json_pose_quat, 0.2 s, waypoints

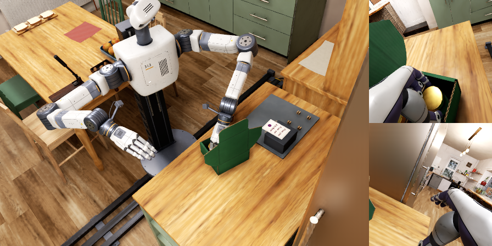R 590 -301 352, 42 37 -83, 84 19 51, 96, tips 15 -12 123, 21 106 124, 4 106 125, -13 107 122, -28 104 102. L 554 28 69, -16 -13 -98, -64 77 0, 38, tips 14 -10 124, 15 -82 126, 6 -45 63, -10 -43 56, -22 -42 51. Base. Camera 1327 -473 1288, -60 29 -74, 54 83 -12
{"right": {"position": [0.590, -0.301, 0.352], "rotation": [0.060, 0.569, 0.768, 0.286], "gripper": 0.096, "thumb": [0.015, -0.012, 0.123], "index": [0.021, 0.106, 0.124], "middle": [0.004, 0.106, 0.125], "ring": [-0.013, 0.107, 0.122], "little": [-0.028, 0.104, 0.102]}, "left": {"position": [0.554, 0.028, 0.069], "rotation": [0.098, 0.337, -0.936, 0.036], "gripper": 0.038, "thumb": [0.014, -0.010, 0.124], "index": [0.015, -0.082, 0.126], "middle": [0.006, -0.045, 0.063], "ring": [-0.010, -0.043, 0.056], "little": [-0.022, -0.042, 0.051]}, "base": [0.000, 0.000, 0.000]}

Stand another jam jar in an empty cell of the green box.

{"right": {"position": [0.590, -0.300, 0.352], "rotation": [0.060, 0.568, 0.768, 0.290]}, "left": {"position": [0.554, 0.028, 0.077], "rotation": [0.098, 0.333, -0.937, 0.036], "gripper": 0.039, "index": [0.014, -0.082, 0.126], "middle": [0.006, -0.044, 0.067], "ring": [-0.010, -0.042, 0.059], "little": [-0.022, -0.040, 0.053]}, "base": [0.000, -0.001, 0.000]}
